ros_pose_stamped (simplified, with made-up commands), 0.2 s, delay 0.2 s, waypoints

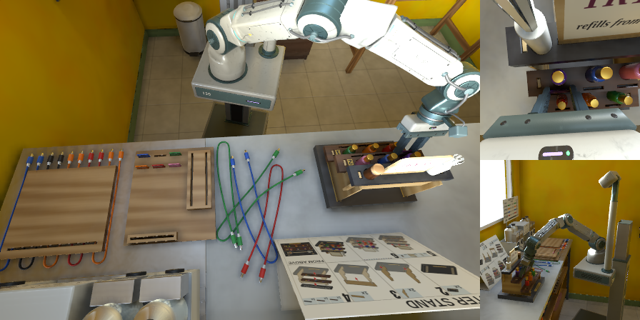R 349 636 150, 33 10 -94, 28 -96 0, 39. Base. Camera 740 193 740, -39 -8 -92, -21 98 1
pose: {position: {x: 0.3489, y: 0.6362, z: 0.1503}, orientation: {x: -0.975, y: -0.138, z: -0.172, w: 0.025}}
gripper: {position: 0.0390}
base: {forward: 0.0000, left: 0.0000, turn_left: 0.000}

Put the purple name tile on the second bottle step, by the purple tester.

pose: {position: {x: 0.3494, y: 0.6355, z: 0.1471}, orientation: {x: -0.975, y: -0.137, z: -0.174, w: 0.021}}
gripper: {position: 0.0508}
base: {forward: -0.0001, left: 0.0000, turn_left: 0.001}
